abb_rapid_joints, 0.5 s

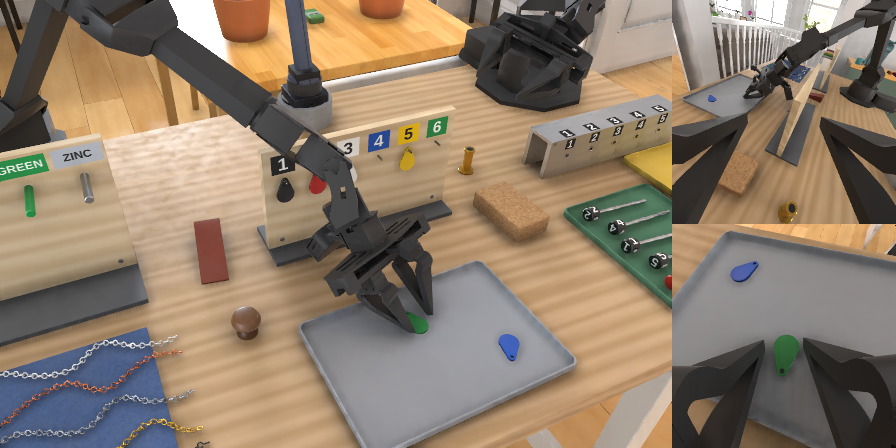R joints 46 38 84 146 -25 49, 516 -65 17, 58 27 -77, 41 -91 -1, 35. L joints 30 -13 142 108 42 60, 313 174 182, 29 -91 -31, -92 -35 16, 66. Camera 906 -350 558, -70 32 -64, 41 91 1
T_ROB_R: MoveAbsJ [46.1,37.7,83.5,146.1,-24.7,49.1], vmax, fine, tool0;
T_ROB_R: g_MoveTo 35.1;
T_ROB_L: MoveAbsJ [30.0,-13.1,142.0,107.9,42.1,60.5], vmax, fine, tool0;
T_ROB_L: g_MoveTo 66.0;

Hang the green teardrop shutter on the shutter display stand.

T_ROB_R: MoveAbsJ [41.4,27.5,92.3,152.5,-23.9,38.7], vmax, fine, tool0;
T_ROB_L: MoveAbsJ [32.7,4.6,119.1,89.6,36.9,77.6], vmax, fine, tool0;
